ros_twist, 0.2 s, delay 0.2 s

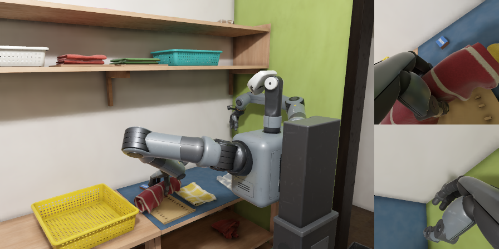R 701 -419 274, 0 0 -100, 91 -42 0, 45, tips 17 16 124, 26 78 124, 6 78 125, -15 78 121. L 511 240 72, 1 0 -100, -97 -25 -1, 31, tips 16 -17 123, 25 -65 125, 6 -64 125, -15 -70 121. Base. Camera -602 804 663, 82 -53 -20, -55 -84 -2

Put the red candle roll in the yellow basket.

right_twist: {linear: {x: 0.000, y: 0.000, z: 0.000}, angular: {x: 0.00, y: 0.00, z: 0.00}}
right_gripper: {position: 0.045}
right_thumb: {thumb_x: 0.000, thumb_y: 0.000, thumb_z: 0.000}
right_index: {index_x: 0.000, index_y: 0.000, index_z: 0.000}
right_middle: {middle_x: 0.000, middle_y: 0.000, middle_z: 0.000}
right_ring: {ring_x: 0.000, ring_y: 0.000, ring_z: 0.000}
left_twist: {linear: {x: 0.016, y: 0.004, z: 0.046}, angular: {x: 0.00, y: 0.00, z: 0.00}}
left_gripper: {position: 0.016}
left_thumb: {thumb_x: 0.000, thumb_y: 0.000, thumb_z: 0.000}
left_index: {index_x: 0.000, index_y: 0.000, index_z: 0.000}
left_middle: {middle_x: 0.000, middle_y: 0.000, middle_z: 0.000}
left_ring: {ring_x: 0.000, ring_y: 0.000, ring_z: 0.000}
cmd_vel: {linear: {x: 0.000, y: 0.000}, angular: {z: 0.00}}
